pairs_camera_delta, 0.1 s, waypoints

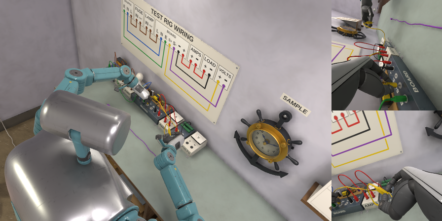R 18 113 1254, -37 -29 88, 93 -18 33, 1, tips 18 34 106, 19 56 108, 7 45 64. L -101 -54 1474, 28 39 88, -73 -50 46, 0, tips 13 -37 124, 17 -56 126, 6 -45 63. Base. Camera 1136, 13 -67 -73

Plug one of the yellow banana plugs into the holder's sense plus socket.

R: position x=+0 y=+0 z=+0 rotation rx=+0.1 ry=-0.6 rz=-0.2 grip=-1 thumb thumb_x=-1 thumb_y=+3 thumb_z=-2 index index_x=-1 index_y=-2 index_z=-2 middle middle_x=+0 middle_y=+0 middle_z=+0 | L: position x=-2 y=+4 z=+5 rotation rx=+0.2 ry=-0.4 rz=+0.8 thumb thumb_x=+5 thumb_y=-25 thumb_z=-10 index index_x=+4 index_y=+26 index_z=-12 middle middle_x=+0 middle_y=+0 middle_z=+0 | base forward=+0 left=+1 turn_left=+0.0
